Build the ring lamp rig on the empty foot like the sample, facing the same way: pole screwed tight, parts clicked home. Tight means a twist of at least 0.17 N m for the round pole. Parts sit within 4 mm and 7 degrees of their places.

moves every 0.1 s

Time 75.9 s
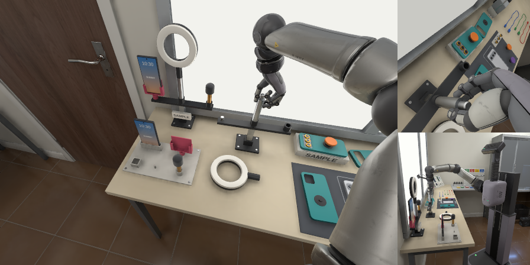C547 R549585362468594511590534472015t512525604i520552605m505554605r492536548e569534294 E490548

hold
hold
R499499499500497500500t503514496i499493498m500491497
R499499499500493500500t501505499i499498499m500497499
R499498500500485500500t500499500i500501500m500501500
R499499501500475501500t499498500i500502500m500503500e507498494
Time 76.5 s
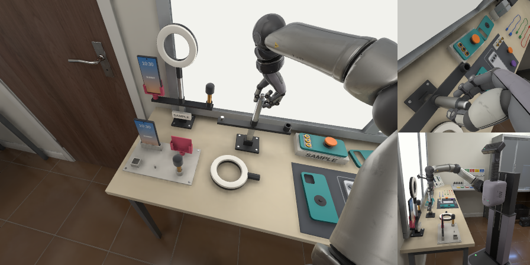C547 R549585362468594508592533478017t513524604i520553605m505554605r492536548e570534293 E490548

R499499501500459501500t499497500i500502500m500504500
R499499501500445500500
R499499502501435500500i500501500m500501500
R498499502501431500500
R498499502500430500500i500501500
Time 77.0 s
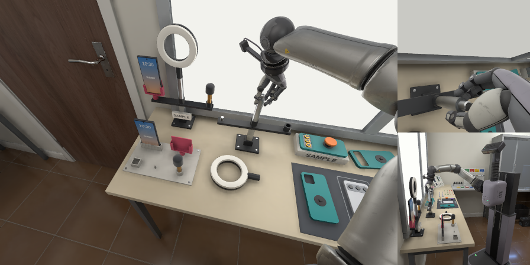C547 R548585362470594483581534548023t512522604i520556605m505557605r492536548e577536290 E490548

R497498501500430500500r500499504
R497499501500430499500t501500500i500501500r500498505
R496499500501432500500i500501500r500498505
R497499500501441500500r500499504
R497499499501453500500r500500503
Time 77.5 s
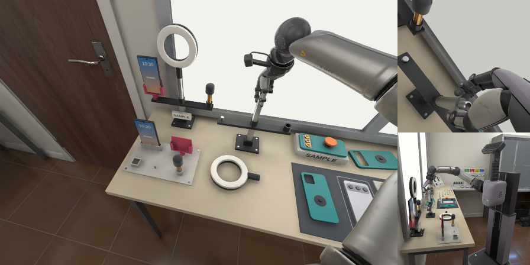C547 R548585362498594466504534594023t513522604i520557605m505557605r492533553e583542288 E490548

R498499499500471499500
hold
R499499499500495500500
hold
hold
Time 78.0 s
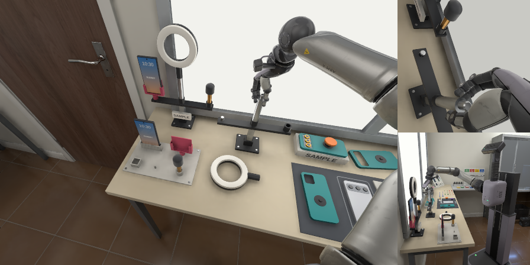C547 R548585362507594467479534592023t513522604i520557605m505557605r492534555e583543289 E490548

Rt500499500
R499499500500501500500t500504500i500495500m500495500
hold
R499499499500502500500t500504500m500495500
R499499499500503500500t500499500i500497500
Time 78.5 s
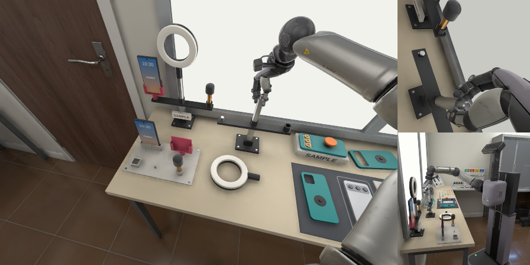C547 R548585362506594467481534592018t513523605i520553605m505554606r492534555e583543289 E490548

R500499499500505499500t500507498i499497499m500497498
R500499499500508499500t501515496i498493498m500493497r500500498
R500499499500515500500t502522492i498491496m500490495
R500499499500524500500t503520493r500500497
R501499499500536500500t503520493i499491497m500489495
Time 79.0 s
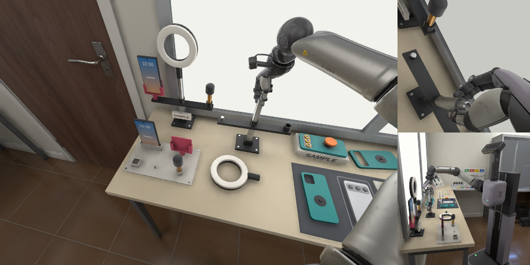C547 R548585362499594466500534594015t512525604i520552605m505554605r492534553e583542288 E490548

R501499498500549500500r500500498
R502499498500559500500t503520493r500500498
R502499498500564500500m499488495r500500498
R501499497500566500500
R501499497500567500500r500501498
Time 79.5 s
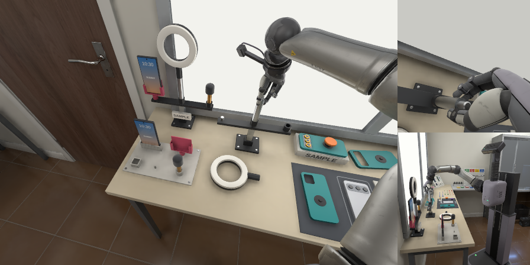C547 R548585362474594479572534560015t512525604i521552605m505554605r492534550e579537289 E490548

R501499497500567500500
R500499497500566500500
R499499497500561500500r500501498
R499499497500552500500
R499499498500537500500
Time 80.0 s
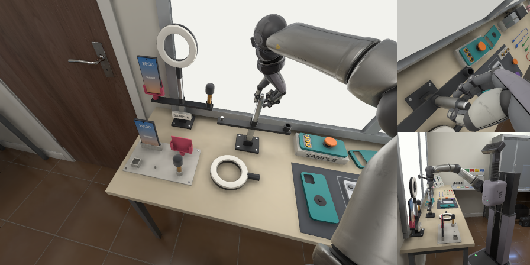C547 R549585362467594506593534483015t512525604i521551605m505554605r492536547e570534293 E490548

R499499499500521500500
R499499499
hold
Rt505520493r500501500
hold
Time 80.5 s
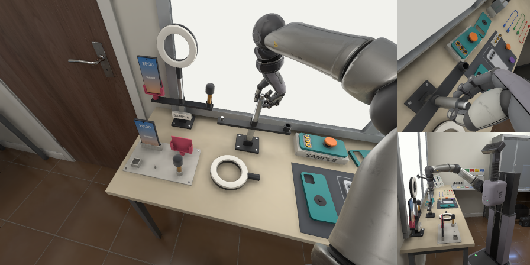C547 R549585362468594510590533471015t512525604i520551605m505554605r492536547e569534294 E490548

Rt503515495i498494498m500491496
R499499500501497501500t500505499i499498500m500497499r500499500
R499499500501493501500t499499500i500501500m500501500r500499500
R499499500500485500500t499498500i501502500m500502500
R499499501500475500500t499497500i500503500m500504500
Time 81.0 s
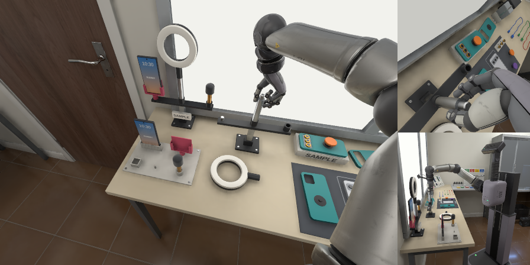C547 R549585362467594507592534482019t512523604i521554605m505555605r492536547e570534293 E490548

R499499501500459500500i500502500
R499499501500445500500
R499499501500435500500t500499500i500502500r500499503
R498499502501432500500r500499504
R497499502501430500500t501500500r500500506
